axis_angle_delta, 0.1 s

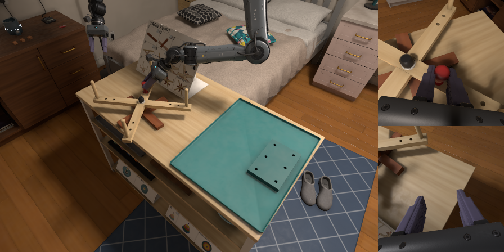R 386 -362 186, 49 37 -79, 60 -80 0, 56. L 379 -19 122, 57 -44 -69, -62 -79 -1, 24. Base. Camera 948 739 825, -52 -44 -74, -64 76 0

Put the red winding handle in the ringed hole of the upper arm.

right position: 0.0 0.0 0.0
left position: -0.1 0.1 0.0; rotation: 0.20 0.98 -0.09 0.1; gripper: 4.0
base: 0.0 0.0 0.0
